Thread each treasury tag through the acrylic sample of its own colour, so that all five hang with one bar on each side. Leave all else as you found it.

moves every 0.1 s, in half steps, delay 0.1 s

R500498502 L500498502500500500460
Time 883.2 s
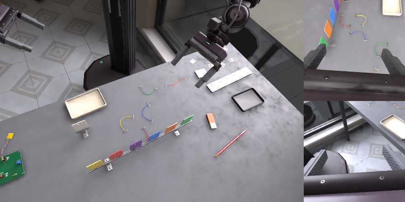C559 R405622381585552497497499400110e338523436 L534616343442566452444511582110e566497399

L493496497500492500460
L480494486502478502460
R497500504 L470494478504466503500
R497500504 L461494470504458503460
L459494468504454503460
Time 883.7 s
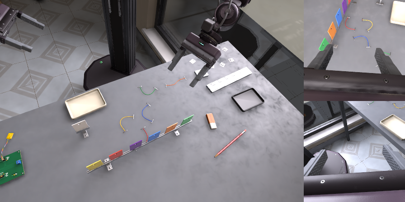C559 R405622381585552497497499400110e338523436 L529615339451566443429509570076e566496398

L459494468504452503460
L461494468504450501460
L461494470504450503500
L461494470504452503500
L462494473506452503500
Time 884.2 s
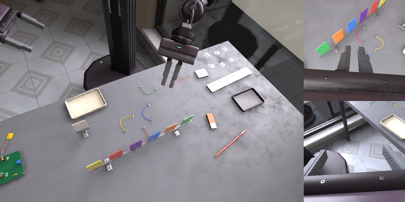C559 R405622381585552497497499400110e338523436 L518615330480567429405504530014e568504404

L462494473504452503500
L462494473504452503500
L460494474506452503500
L460494474504454503500
L465496479504458503500
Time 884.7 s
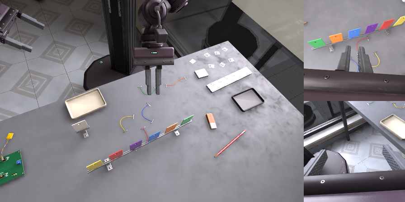C559 R405622381585552497497499400110e338523436 L507613321511570430401501485014e563531413

L472496485504466503500
L481498492502478500500
L492498499500490500500
hold
hold
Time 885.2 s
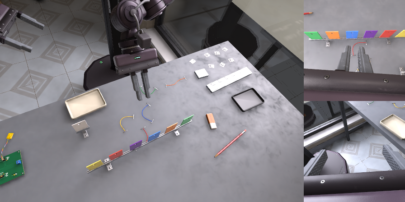C559 R405622381585552497497499400110e338523436 L502613318526572436407500463014e552545410

hold
hold
hold
L499498504
hold
hold
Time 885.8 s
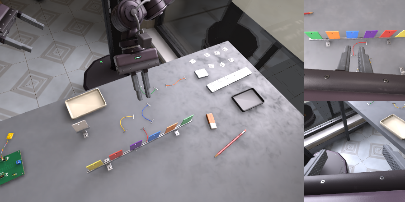C559 R405622381585552497497499400110e338523436 L502613318526572435407500463014e553545410

hold
R500500502 L499496504
R500504502e502508498 Le495512503
R500510502e502514498 Le497518506
R499516504e502520498 L500498502e499522504
R500522502e502524498 Le501526504
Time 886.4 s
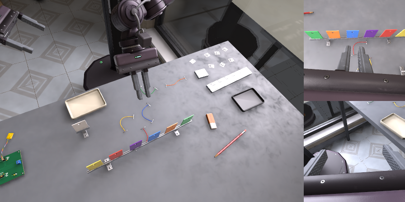C559 R405624381585552497497499400110e338526436 L502613318525572435407500463014e553548412

R500526502e503530496 L500496502e501532506
R500530502e502532498 Le500536508
R500534502e502536498 Le498542510
R500536502e502540498 Le496548511
R499538504e502542498 Le494550511
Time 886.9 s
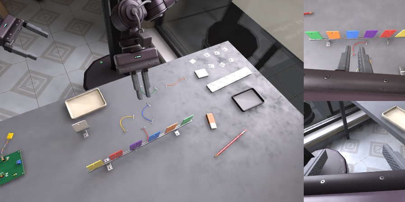C559 R405633381585552497497499400110e338533436 L502613318525572435407500463014e554555414

R499540504e502542498 Le492550511
R500540502e505542497 Le492552511
R500540502e503542496 Le488556510
R500538502e502540498 Le486560512
R500534502e500540498 Le484560509
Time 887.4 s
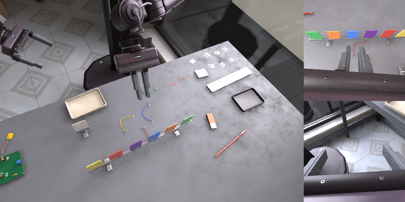C559 R405644381585552497497499400110e338544436 L502613318525572435407500463014e552569418

R500532502e500536498 Le482556507
R500528502e502532498 L500498502e483548505
R500524502e502528498 L500500502e486538501
R500520502e502522498 Le490530498
R500514502e502516498
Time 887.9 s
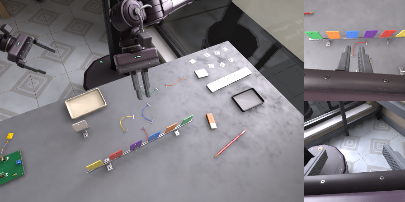C559 R405653381585552497497499400110e338553436 L502613318525572435407500463014e548583421

R500506502
hold
hold
hold
hold
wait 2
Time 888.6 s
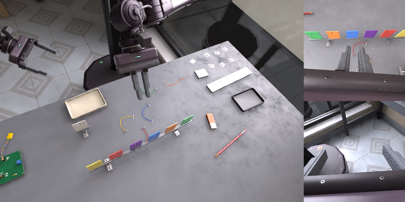C559 R405654381585552497497499400110e338555436 L502613318526572435407500463014e547585421

Le499500486
hold
R500500502 Le495500481
Le494500479
Le494498479
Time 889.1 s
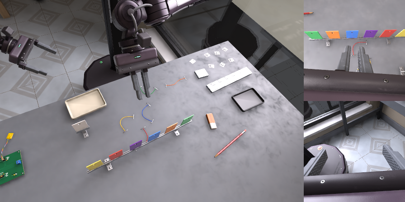C559 R405654381585552497497499400110e338555436 L502613318526572435407500463014e548585418

Le494498477
Le495496475
Le495496475
Le497492473
Le498490469
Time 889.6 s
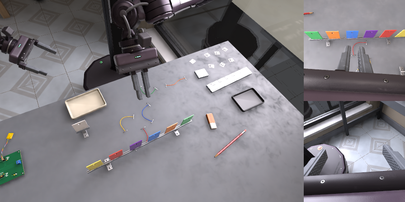C559 R405654381585552497497499400110e338556436 L502613318525572435407500463014e548583413

Le498486467
Le502482466
Le505476464
Le507470463
Le509464463
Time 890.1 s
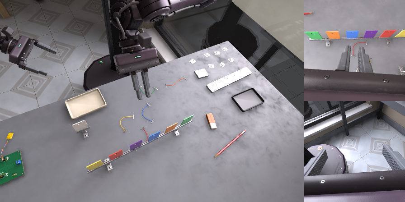C559 R405654381585552497497499400110e338555436 L502613318525572435407500463014e549577404

Le511458463
Le513454464
Le511452465
Le508454467
L501498504502502500500e509456473
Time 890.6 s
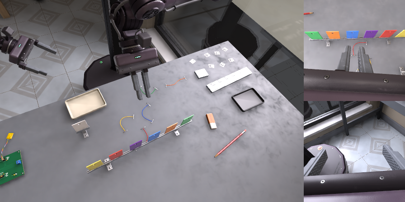C559 R405654381585552497497499400110e338555436 L502613318526572435407500463014e553565395

L507506518508504501500e515458486
L514516533513504505500e522460504
L524526547521508506500
L530532558527510507500
L533536565531510508500
